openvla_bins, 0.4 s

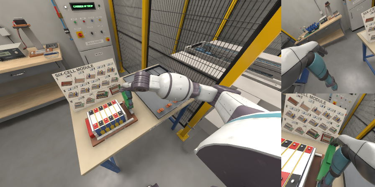R -100 33 669, -18 74 65, -40 -66 63, 119, tips 22 -27 144, 30 142 147, 6 142 148. L -626 205 202, 0 69 72, 74 48 -46, 119, tips 21 13 152, 30 -130 154, 6 -130 154. Base. Head -28 46. Camera 618, 0 -70 -72

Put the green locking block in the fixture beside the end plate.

125 151 110 129 109 110 255 127 127 128 128 128 128 129 127 129 128 128 128 128 128 128 255 128 128 128 128 128 128 128 128 128 128 128 128 128 128
